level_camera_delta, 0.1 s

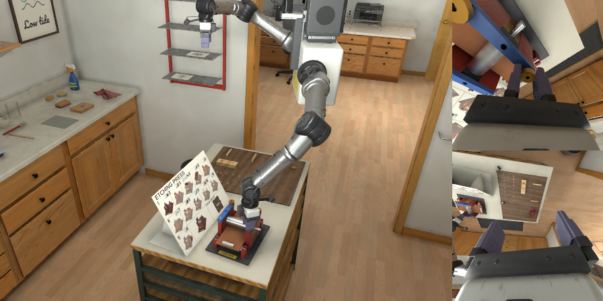R -95 496 1935, 0 100 0, 5 0 100, 94. L 103 1038 1190, 0 100 0, 27 0 -96, 24. Base. Camera 1195, 0 50 86, 100 -1 0

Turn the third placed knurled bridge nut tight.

R500500500 L501501501500505500515 B500500500
